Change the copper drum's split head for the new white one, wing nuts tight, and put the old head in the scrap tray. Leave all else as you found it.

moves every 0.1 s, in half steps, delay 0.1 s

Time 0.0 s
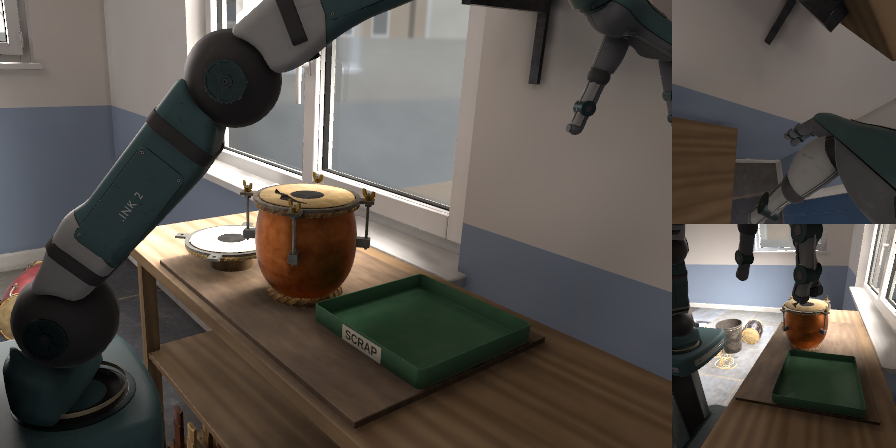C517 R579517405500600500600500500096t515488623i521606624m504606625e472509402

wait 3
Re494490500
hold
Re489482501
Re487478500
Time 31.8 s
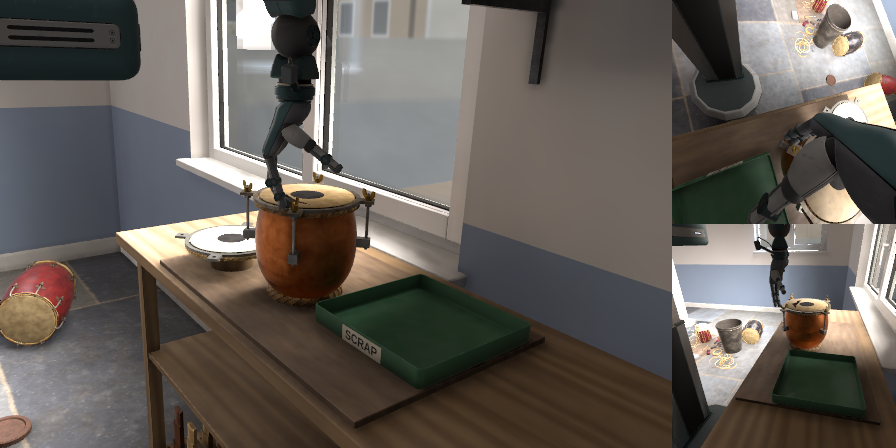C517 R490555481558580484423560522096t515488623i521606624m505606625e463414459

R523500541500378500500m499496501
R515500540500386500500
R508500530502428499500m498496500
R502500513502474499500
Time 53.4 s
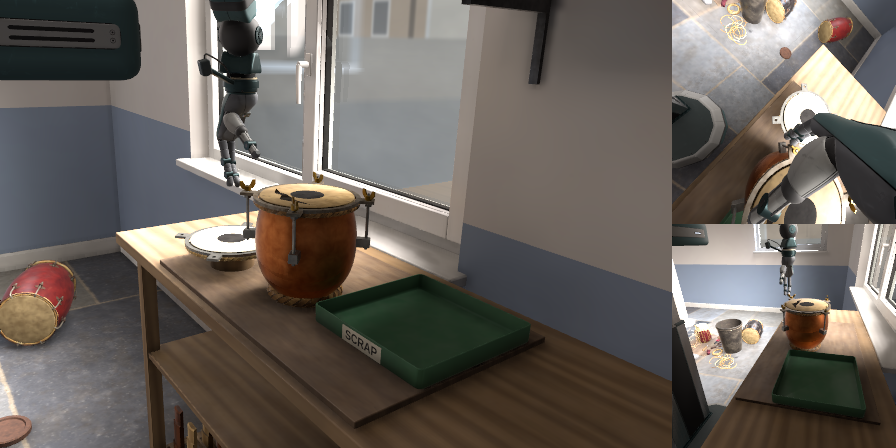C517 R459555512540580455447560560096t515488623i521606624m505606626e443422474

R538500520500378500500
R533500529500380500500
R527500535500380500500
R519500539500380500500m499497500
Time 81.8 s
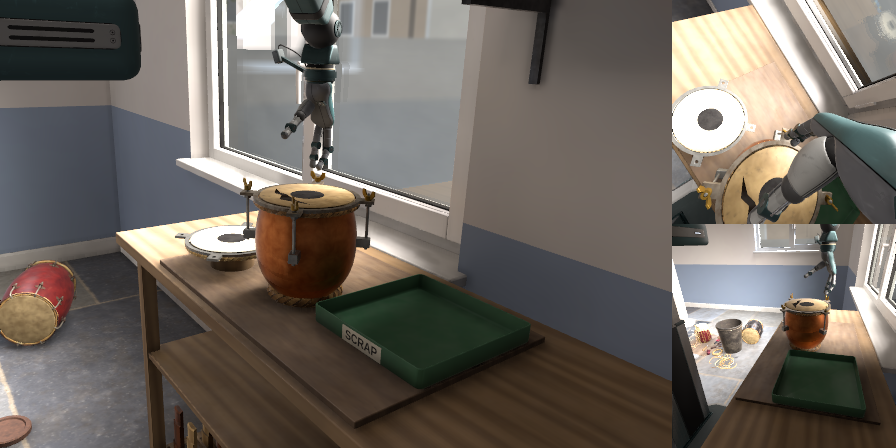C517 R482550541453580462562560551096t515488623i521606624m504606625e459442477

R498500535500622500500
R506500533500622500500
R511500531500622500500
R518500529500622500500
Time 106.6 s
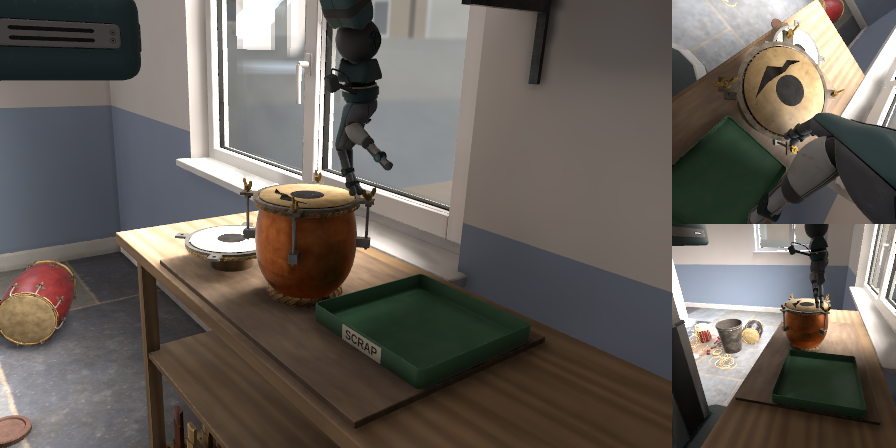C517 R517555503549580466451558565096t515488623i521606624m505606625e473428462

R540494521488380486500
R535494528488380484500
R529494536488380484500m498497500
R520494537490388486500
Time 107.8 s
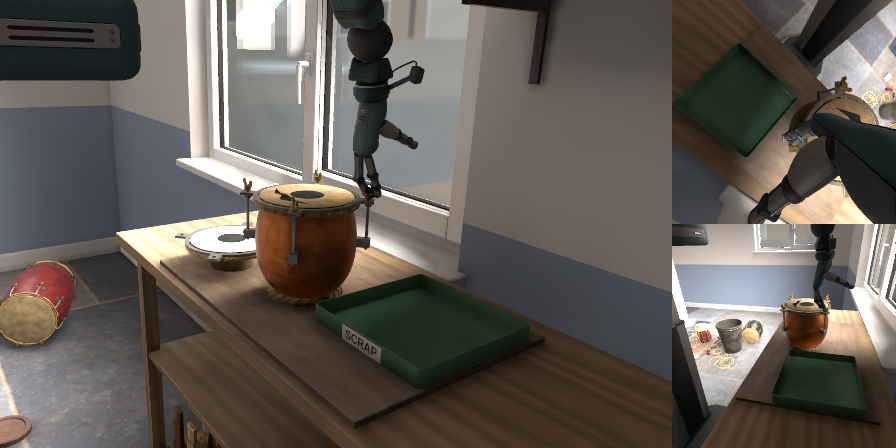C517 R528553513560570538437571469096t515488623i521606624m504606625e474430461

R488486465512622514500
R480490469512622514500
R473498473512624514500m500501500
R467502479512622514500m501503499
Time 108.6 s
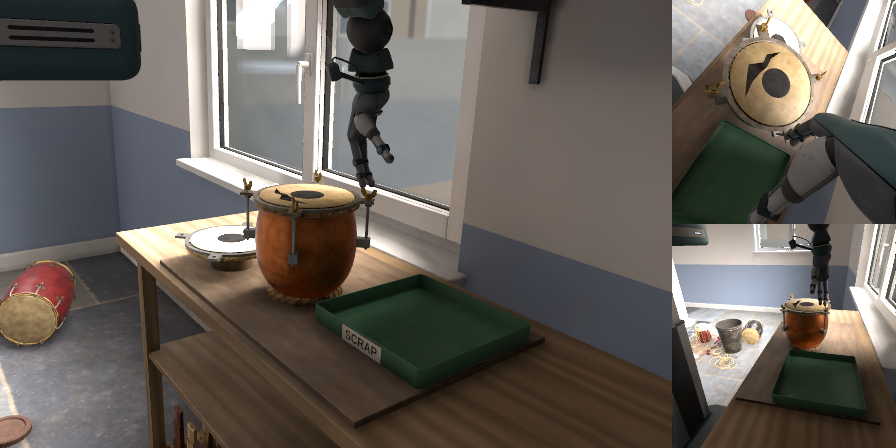C517 R517552500527584452482553583096t515488623i521606624m504606625e474425459

R466500517512620514500
R470500524512620514500
R474498530514620515500
R484496533512620514500
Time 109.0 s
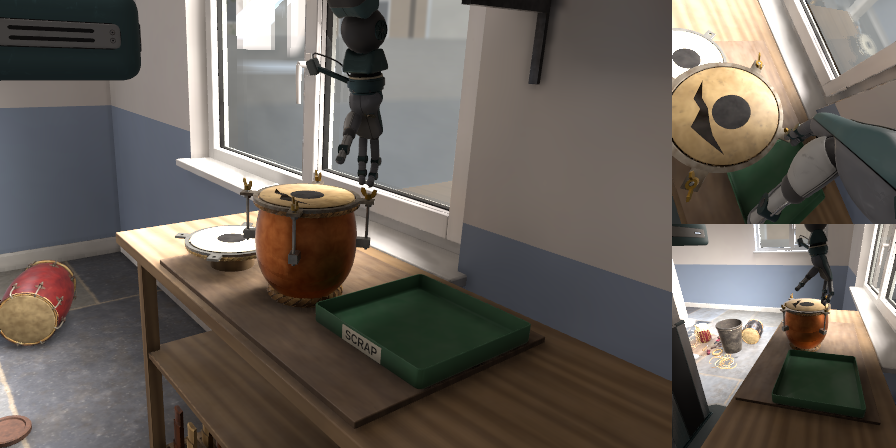C517 R508552503475588460550547573096t515488623i521606624m504606625e473424459

R491496535512620514500
R500496535512620514500
R506496535514622515500
R513494531512622514500
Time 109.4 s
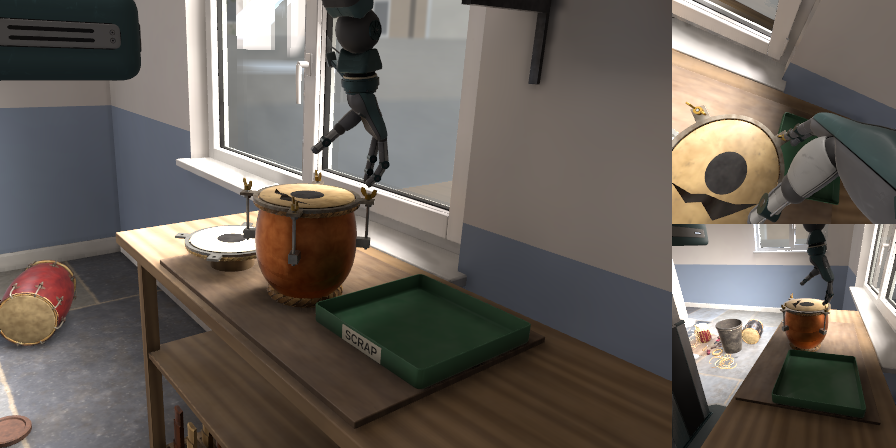C517 R505551512448586504585551515096t515488623i521606624m504606625e472423460

R519494527512620514500
R527494521512620514500
R531494516512620514500
R536494507512620514500
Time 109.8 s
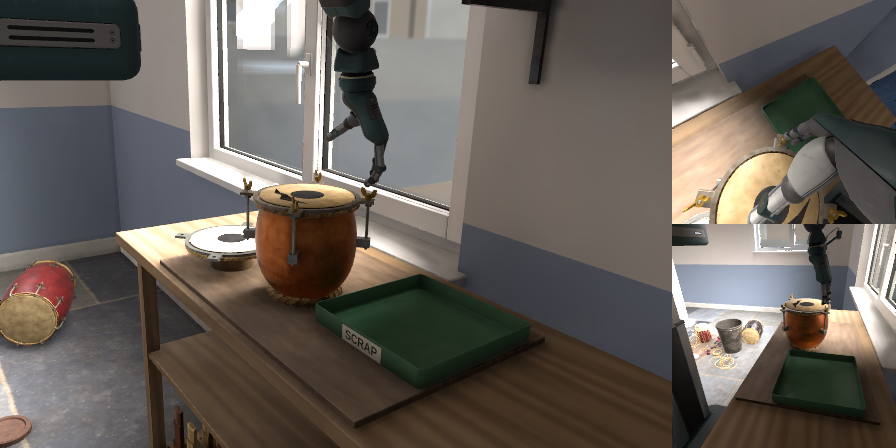C517 R510550520470577557556562445096t515488623i521606624m504606625e471424461

R536498499512620514500
R536510490512620514500
R531520487510606514500
R516522496501524502500
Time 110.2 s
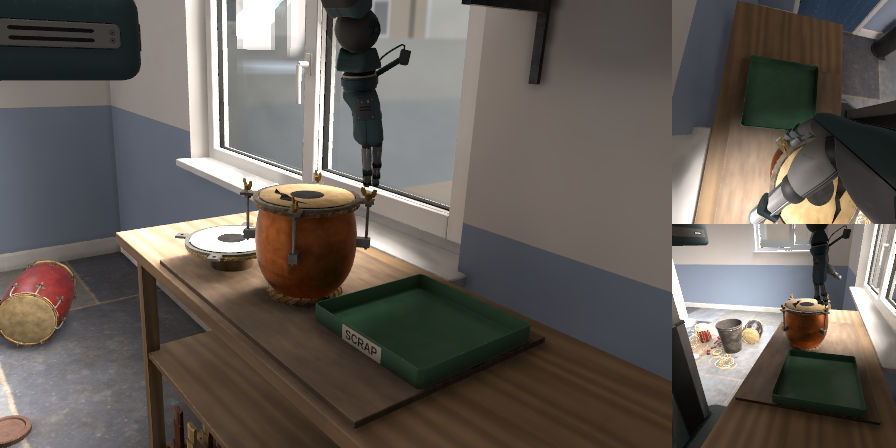C517 R519550520520570568491571430096t515488623i521606624m504606625e472427462

R501518511494436492500
R490512520490390486500
R483506522488380486500
R476502522488378484500
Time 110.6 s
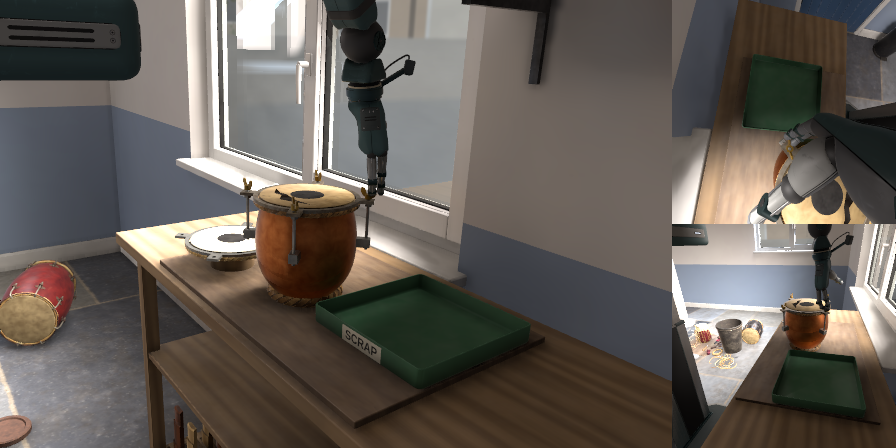C517 R519554522500573569517568428096t515488623i521606624m503607625e473429462

R469504518490378484500
R466504508490380484500m502498501
R463506497490380484500
R464506487488378484500m503496501
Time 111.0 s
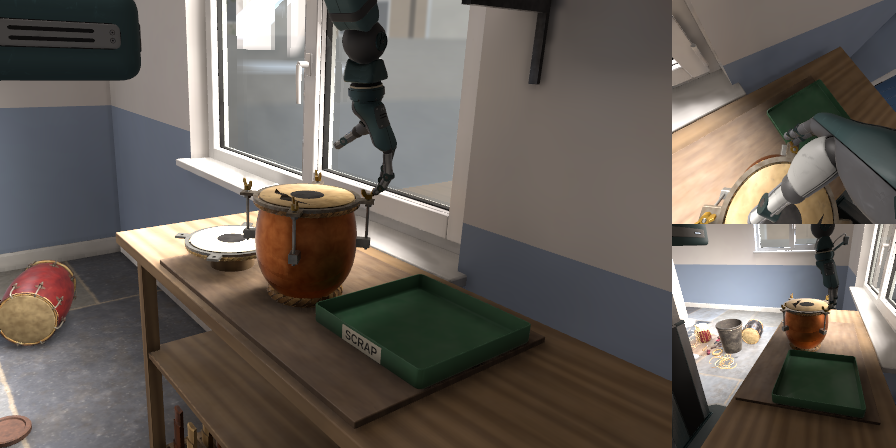C517 R511555523454581536578556473096t515488623i521606624m503609625e473431463

R467504477488380486500
R473504471488380486500m502495501
R481504465488380486500m501494501
R491504462488380484500
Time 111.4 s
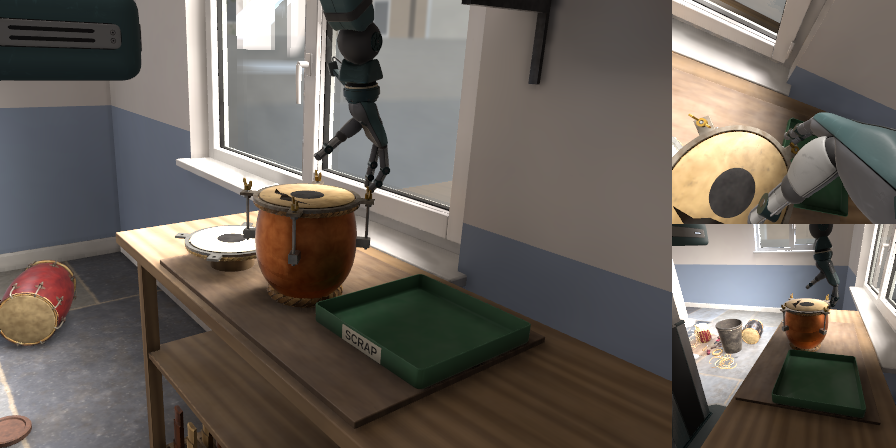C517 R505556517451587491581549533096t515488623i521606624m505609625e472430464

R500502460488378484500m501494501
R510500461488380486500
R518498464486380485500m501494501
R526498468486380485500
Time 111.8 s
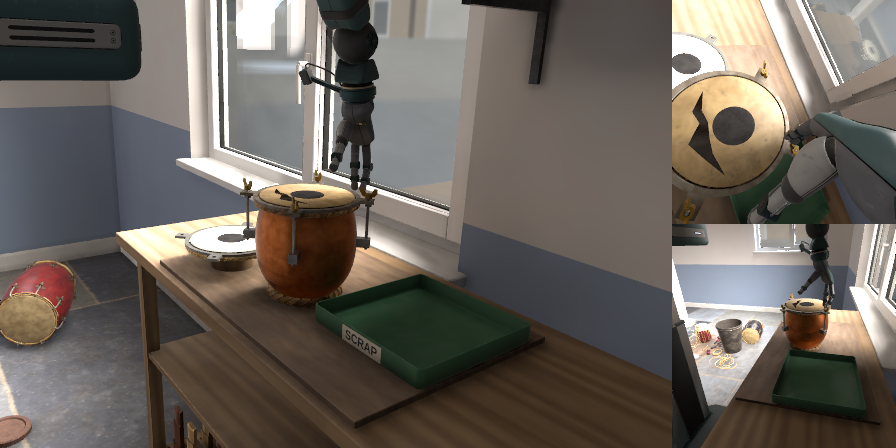C517 R507556507494588452525548584096t515488623i521606624m505607625e472428463

R533498475486378485500m500495501
R537496482486380485500
R541494490488380486500
R544494501488380486500
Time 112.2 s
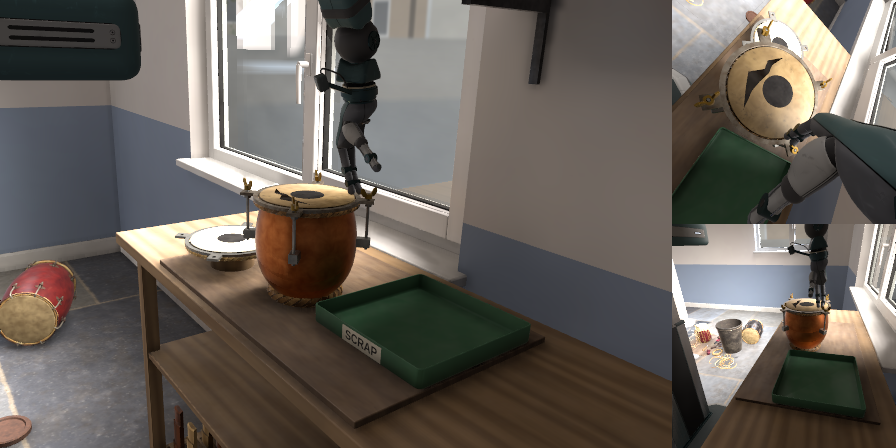C517 R516555503545581462458557571096t515488623i521606624m505606625e472427462

R543494511488380486500m499496501
R540494521488380486500
R535492528488380486500
R529494534488380484500m499497500
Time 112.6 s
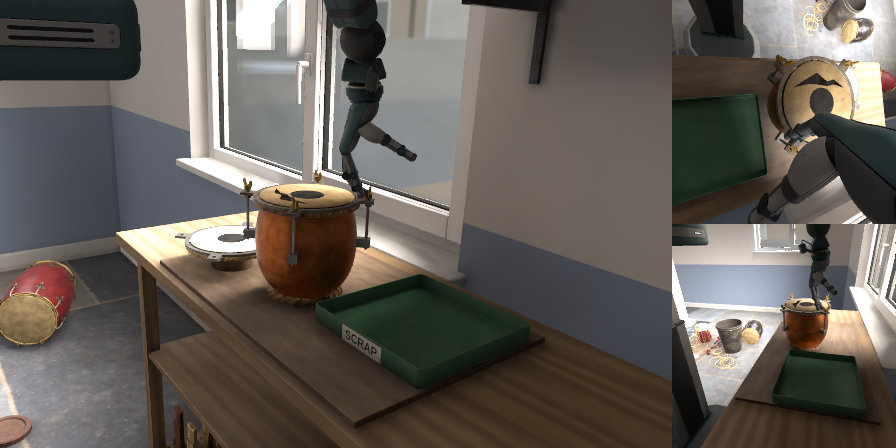C517 R525554507568573506427567511096t515488623i521606624m505606626e474429461

R522494538490388484500
R513496527495428490500
R505498512497472495500
Rm499496501
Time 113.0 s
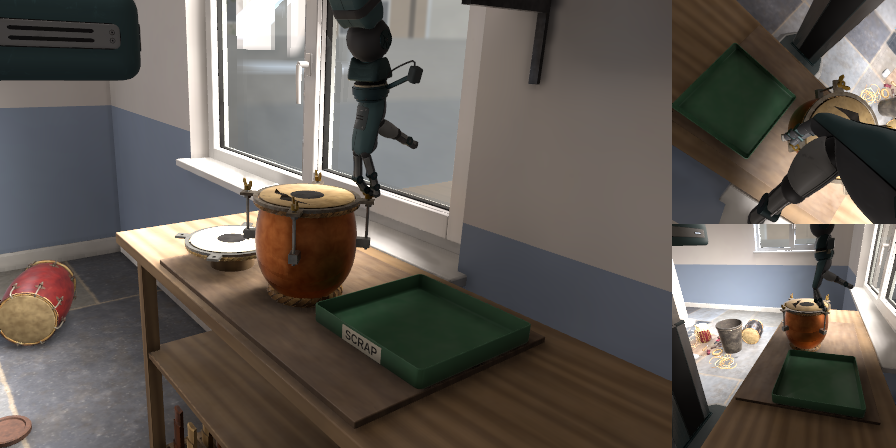C517 R528553515557570544442572462096t515488623i521606624m505607625e474430462

hold
R501500498502510501500m499496501
R502496486506550506500
R501490471509594511500
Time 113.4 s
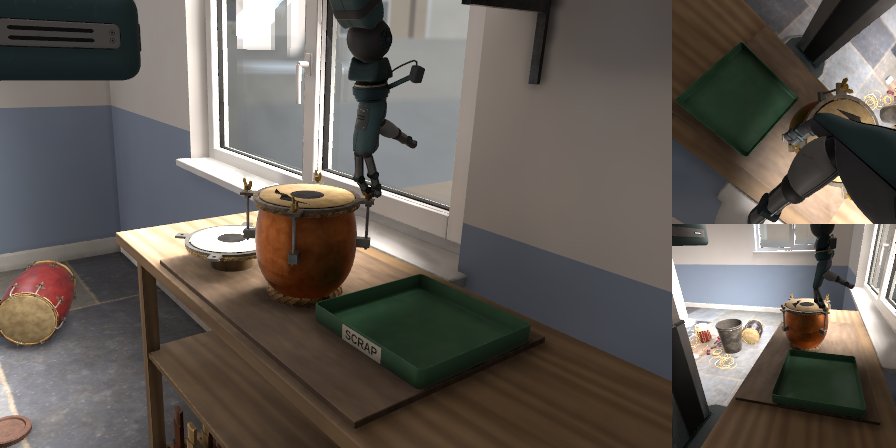C517 R528553514557570543441572462096t515488623i521606624m504607625e474430462

R494486465512618514500
R488486465512622514500
R480490469512622514500
R473496473512622514500m500501500
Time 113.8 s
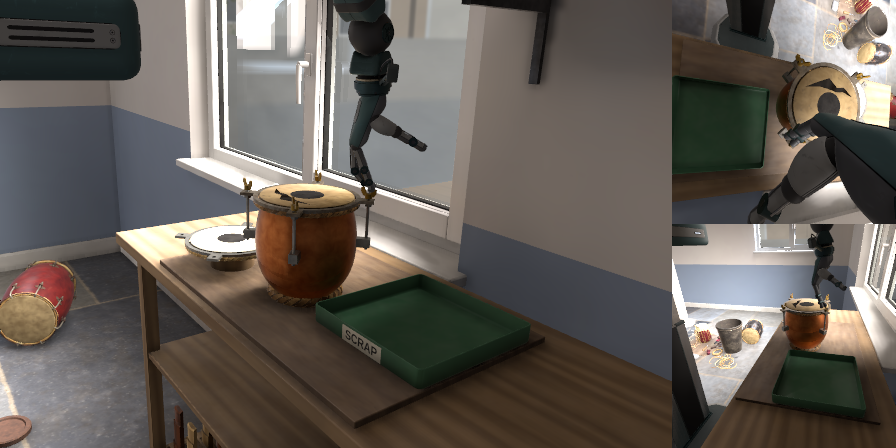C517 R527551506568574500428566520096t515488623i521606624m504604626e474427460

R467502479512620514500m500503499
R463504484512620514500
R462504495512622514500
R460504502512622514500
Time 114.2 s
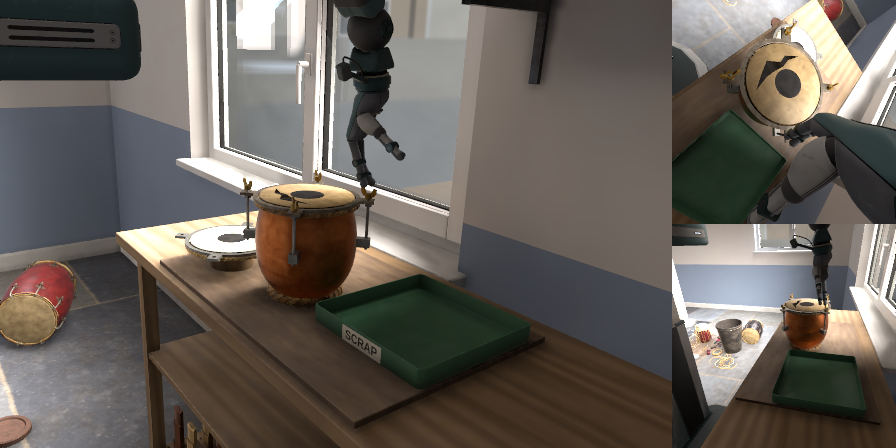C517 R519551500533583454474554580096t515488623i521606624m504606625e474425459

R461504511512620514500
R466502517512620514500
R470500524512620514500
R474498530512620514500
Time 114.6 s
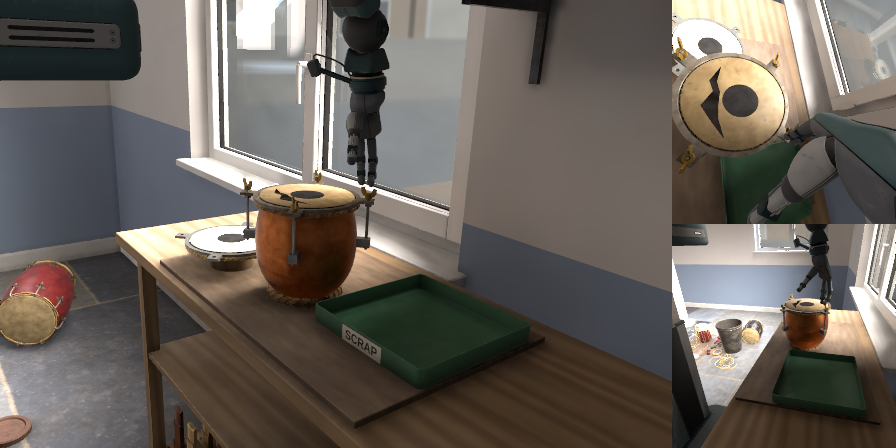C517 R510552501487588454534548581096t515488623i521606624m504606625e473424459

R483496535514620515500
R491496535514620515500
R500494535512622514500
R506494533512622514500
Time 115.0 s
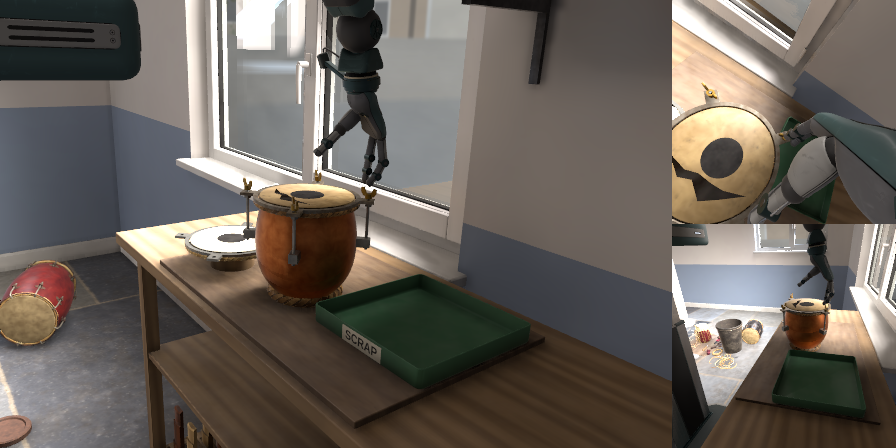C517 R505551510452587491581549532096t515488623i521606624m504606625e472423460

R513494531512620514500
R521494527512620514500
R526494523512622514500
R531496516512622514500
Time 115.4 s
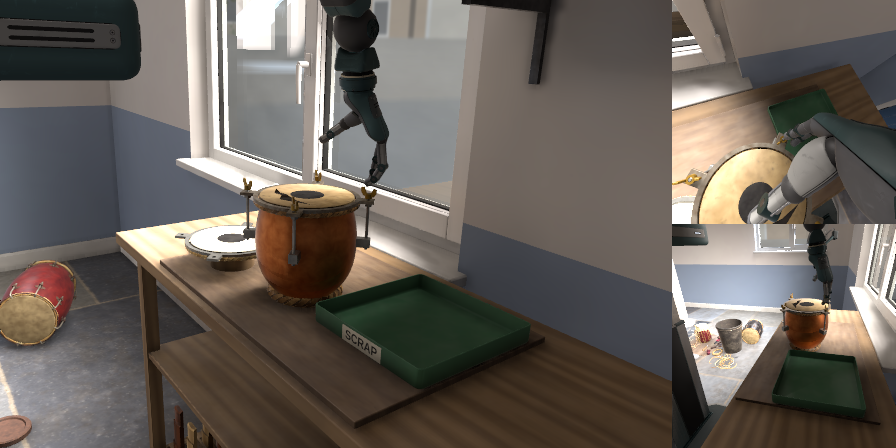C517 R507550518457580542573558464096t515488623i521606624m504606625e471423460

R534496506512620514500
R536498499512620514500
R536508490512620514500
R531520487510606514500
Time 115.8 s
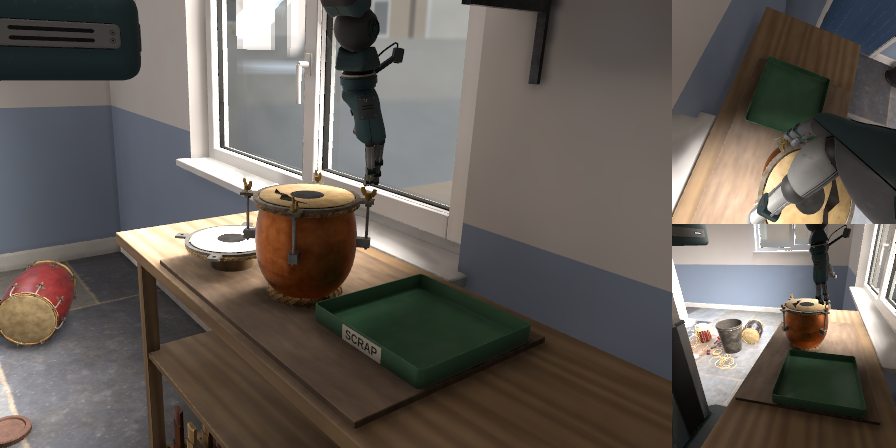C517 R516549521501572569516568429096t515488623i521606624m504606625e471424461

R516522496503526503500
R501518511494440492500
R492510519490394486500
R485506521488386486500
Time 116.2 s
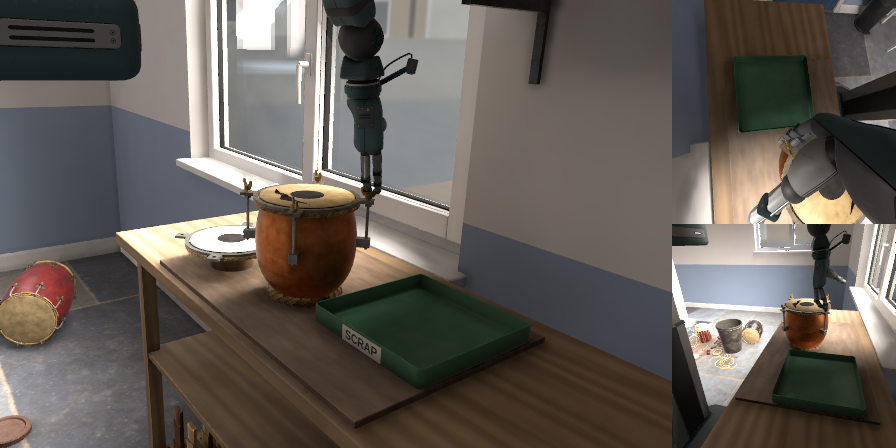C517 R520553521514571569498570429096t515488623i521606624m504606625e473428462

R478502523490386486500
R473504521490386486500m503499501
R467506511490386486500
R465506500490384484500
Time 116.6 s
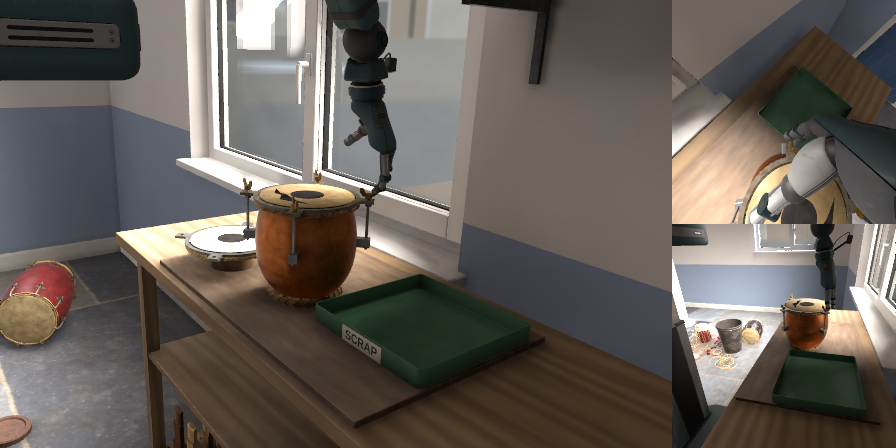C517 R513554524463579550565560453096t515488623i521606624m503609624e473431463

R464504489490384484500m503496501
R466504481490386486500m502495501
R472504475490386486500m502494501
R480504471490386486500
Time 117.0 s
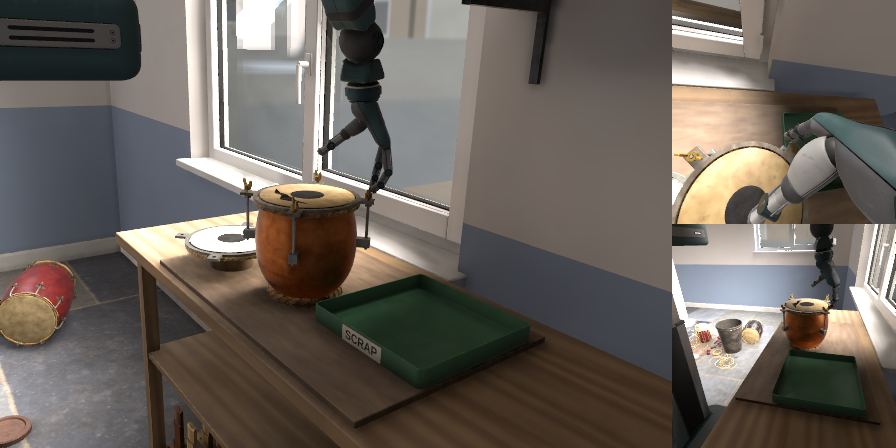C517 R506555519448586504585551515096t515488623i521606624m505609625e472430463

R486504464488384486500m501494501
R493504460488384486500m501494501
R502502461488386486500m500494501
R513500464488386486500m499501500
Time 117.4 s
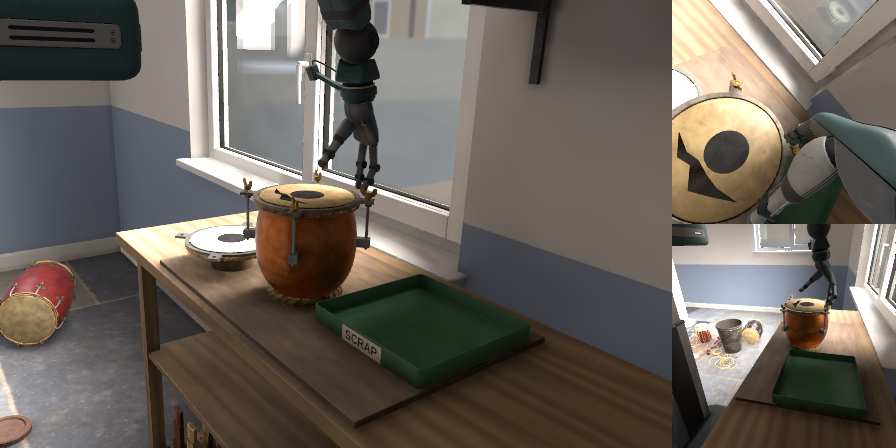C517 R505556511469588465558547567096t515488623i521606624m506604626e472429463

R523498467488386486500m498503500
R528498471488386486500
R534496477488386486500
R538496485488386486500
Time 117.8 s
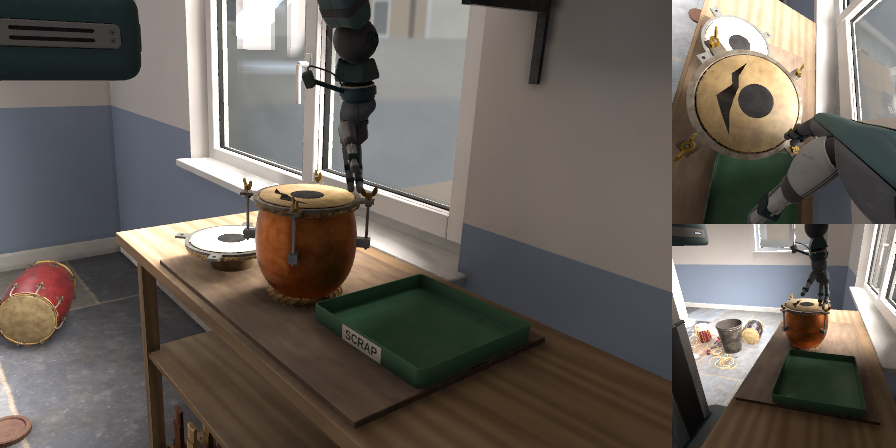C517 R510556504516585450496551586096t515488623i521606624m504605626e472427462

R542496494488386486500
R541494502488386486500
R540494512488386486500
R535494515489398488500
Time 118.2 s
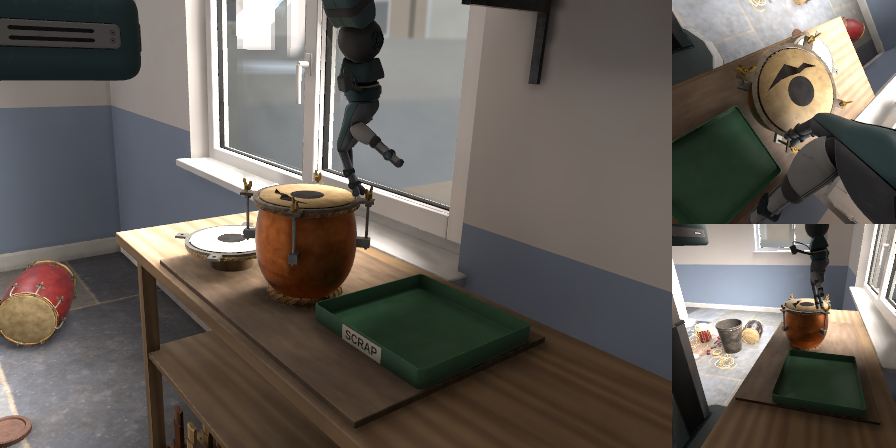C517 R520555503557578475441561553096t515488623i521606624m504606626e473427461

R513490506495460494500
R492484493503526503500
R483474488506554506500
R484468491505550506500
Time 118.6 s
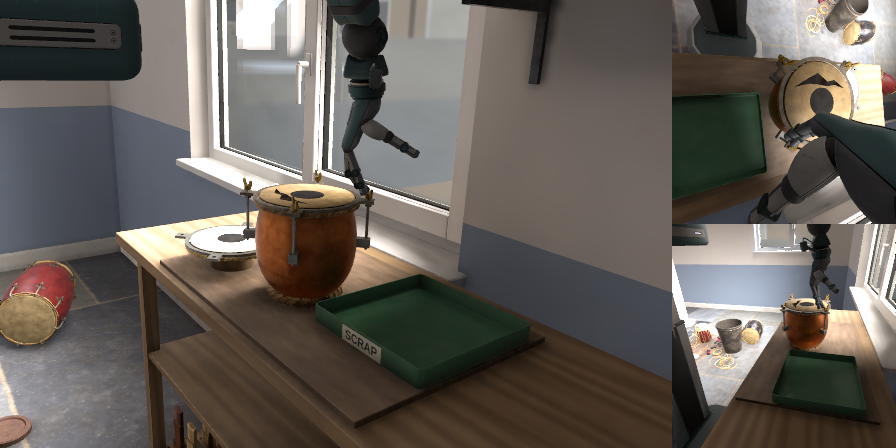C517 R524553505566575492430565530096t515488623i521606624m504606626e473427461

R491476495503530503500
hold
R500500500
hold
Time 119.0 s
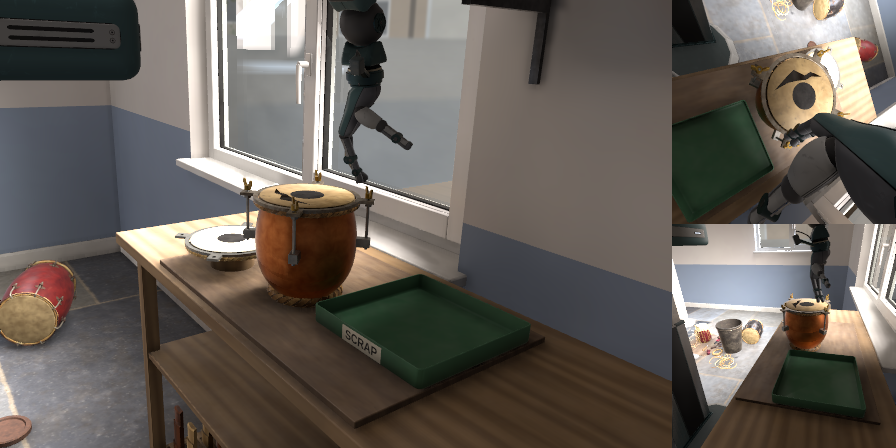C517 R521548503560577479438562548096t515488623i521606624m504606626e472423459

hold
Ri499500500m500494500
Ri497500500m500470494
Ri495500500m501446474
Ri495500500m502448456
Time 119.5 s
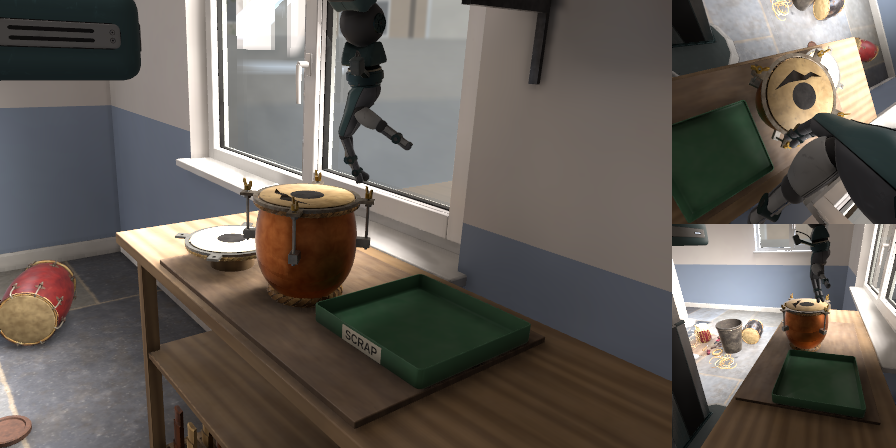C517 R521548503560577479437562548094t515488623i519606624m504587623e472423459

Rm503469459
hold
Rm500497492
Rm500499494
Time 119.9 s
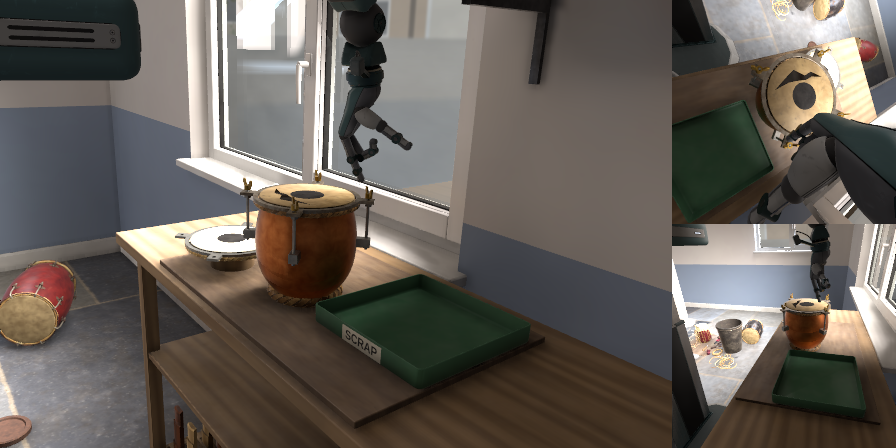C517 R521548503560577479437562548072t515488623i515606624m506544580e472423459

hold
hold
hold
hold
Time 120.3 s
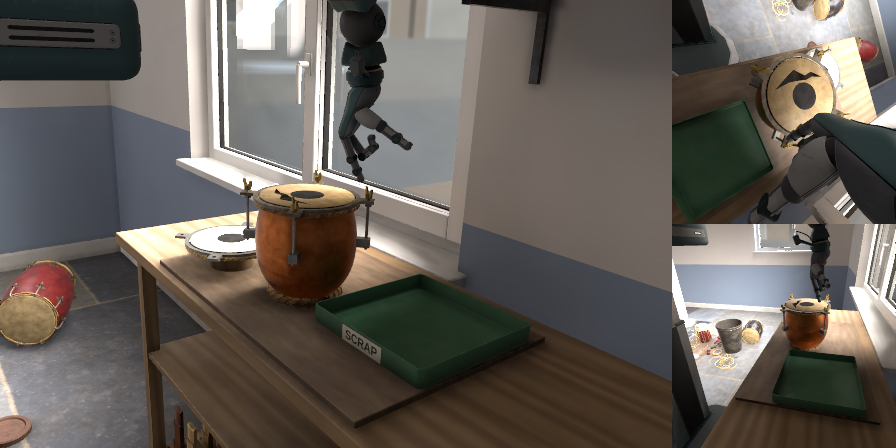C517 R521548503560577479437562548072t515488623i515606624m506543574e472423459

R499502510513538500500t500510501i500484501
R499502518525576499500t500512501i500482498
R497506522535592500500t500513501i500485496
R495508522539592504500t500510497i501486483
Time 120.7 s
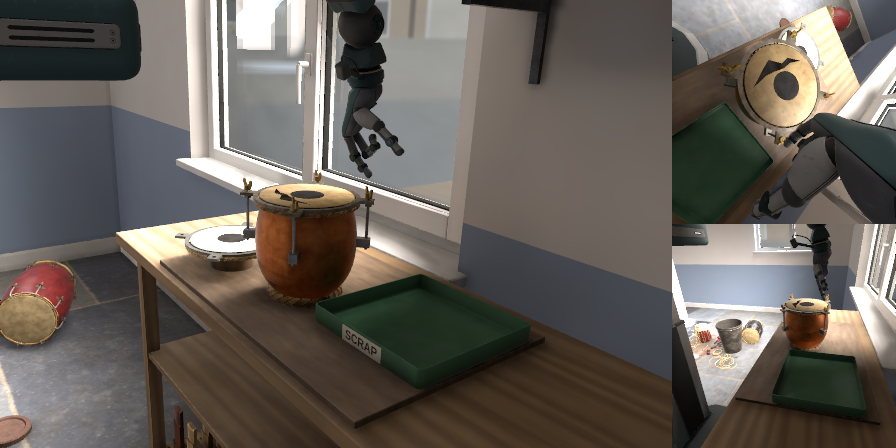C517 R521549505551580469459555573054t515498624i515589624m506543574e471423459

R495512522542590507500t500511491i501489485
R495516522545590512500t501513483i501490489
R495522522546588514500t501510485i501491497
R495524522549586517500t500511490i500494499
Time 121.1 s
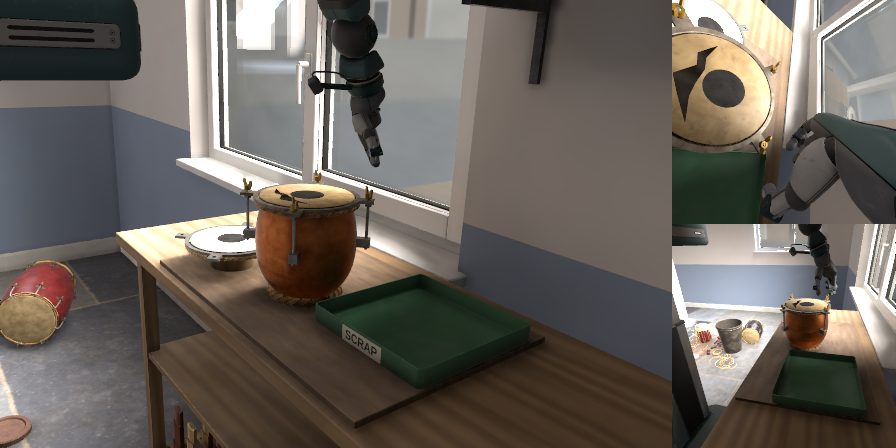C517 R519552510525592470515527595032t516513613i516576608m506543574e472423459

R494528521553584518500t500511496i500495500
R495528517552576520500t501510499i501495500
R495520509533548514500t500501499i501496499
R498508506t500508497i502488495m500500498
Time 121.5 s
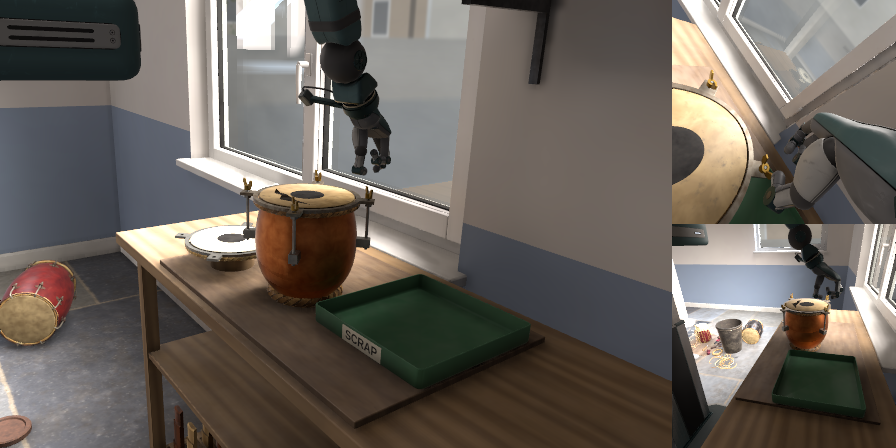C517 R517558515501600498564501577016t517525607i517568608m506543574e474427460

R499502502502502501500t500499500i500499500m500501500
Rt501502500m500500501
Rt501501500i500500501m500500501
Rt500501501i499502501
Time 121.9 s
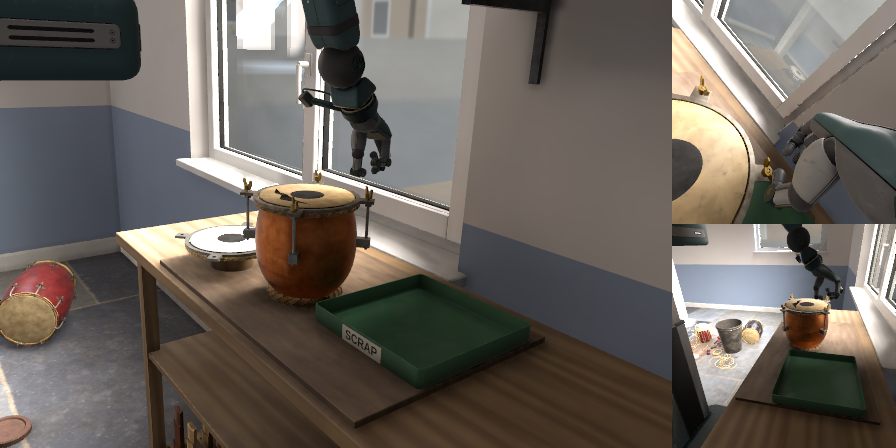C517 R517559515500600500566500575011t517527606i518564607m506543574e474428461

hold
hold
R500520500i500501500
R500538500
R500542500
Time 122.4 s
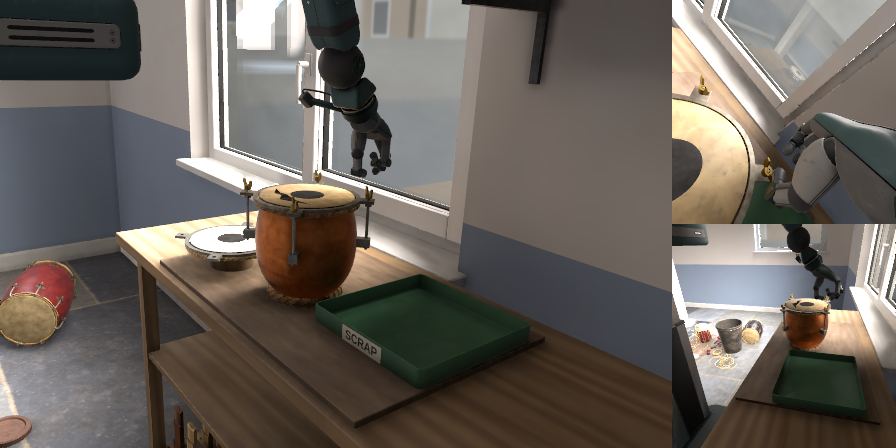C517 R517560515500600500566500575013t517527607i517566608m506543574e474429461

R500534500
R499526498
R500518500
R500510500
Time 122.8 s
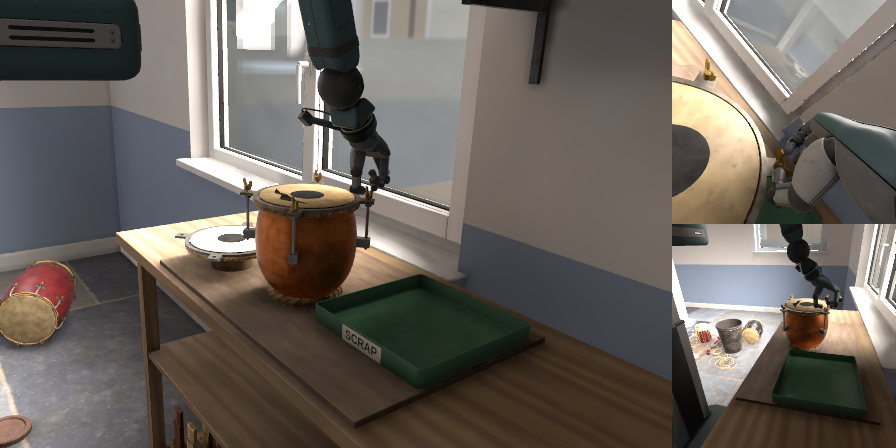C517 R517567515500600500566500575013t517527607i517566608m506543574e476435463

R500506500
hold
hold
hold
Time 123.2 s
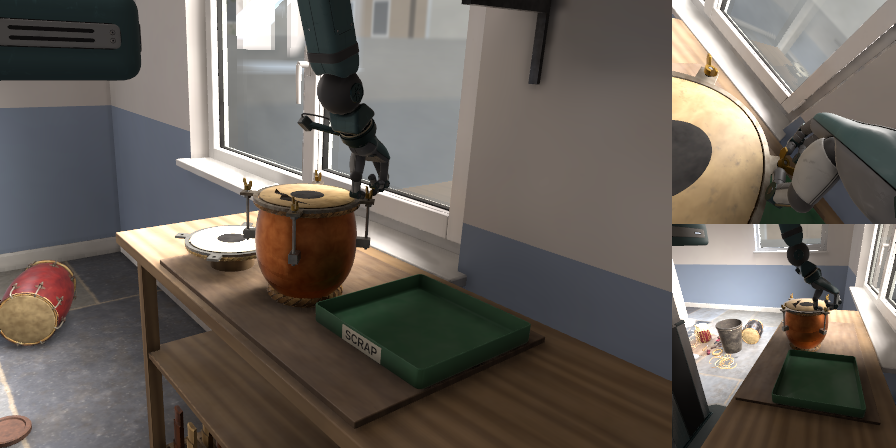C517 R517569515500600500566500575013t517527607i517566608m506543574e476437463

Rt500505500i500495500
hold
hold
Ri501495500
Rt501501500i501495500
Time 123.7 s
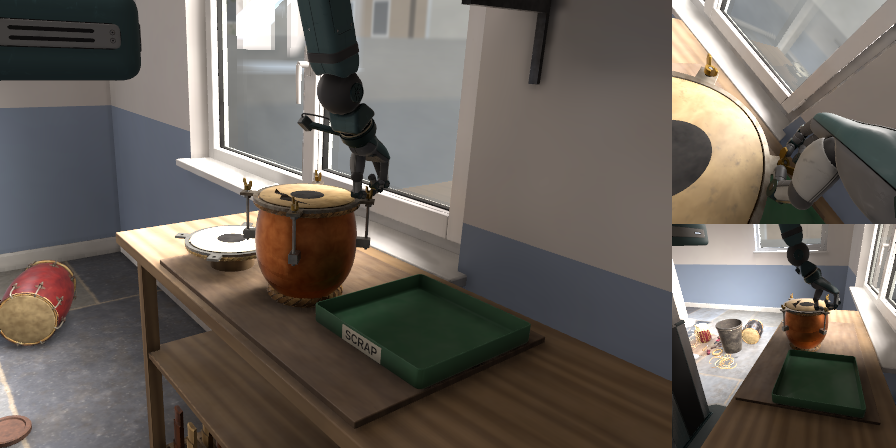C517 R517569515500600500566500575006t517531607i518562608m506543574e476437463

Rt501498500i501495500
Ri500499500
Rt500501499i500498499m500500499
Rt500504498i500497498m500500497
